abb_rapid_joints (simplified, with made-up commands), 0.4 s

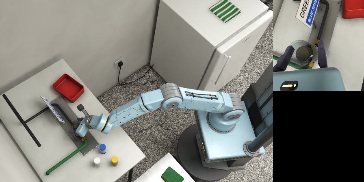R joints -1 56 9 64 119 -44 100, 842 -20 112, 66 -43 -61, -55 -83 0, 67. Torso joints 461. Base. Camera 707 643 1583, -11 -48 -87, -99 13 5
MoveAbsJ [-1.2,55.5,9.2,63.6,118.9,-43.6,100.2], v10, fine, tool0;
g_MoveTo 66.9;
Set_torso [460.6];
Set_base [0.0,0.0,0.0];

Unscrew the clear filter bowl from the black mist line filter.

MoveAbsJ [-7.9,64.3,5.7,44.3,139.7,-75.2,114.0], v200, fine, tool0;
